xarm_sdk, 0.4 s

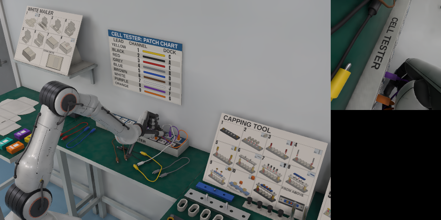R 750 -258 59, 60 -70 -40, 76 65 1, 0, tips 21 54 154, 26 79 157, 9 64 89, -14 61 80, -31 59 72. Base. Camera -620 -691 983, 83 26 -49, 29 -96 -1
arm.set_servo_cartesian([749.7, -258.1, 58.7, 179.2, 66.6, 129.9])
arm.set_gripper_position(0)
arm.move_thumb(20.7, 53.5, 153.9)
arm.move_index(25.9, 79.2, 157.1)
arm.move_middle(9.1, 64.0, 88.6)
arm.move_ring(-13.9, 60.5, 79.5)
arm.move_little(-31.1, 59.5, 72.3)
base.move(0.0, 0.0, 0.0)

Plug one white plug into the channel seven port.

arm.set_servo_cartesian([748.4, -258.3, 52.8, 180.0, 66.3, 130.5])
arm.move_thumb(25.2, 63.5, 148.8)
arm.move_index(27.9, 68.8, 150.2)
arm.move_middle(9.1, 63.5, 93.1)
arm.move_ring(-14.4, 60.0, 81.0)
arm.move_little(-30.6, 59.0, 73.8)
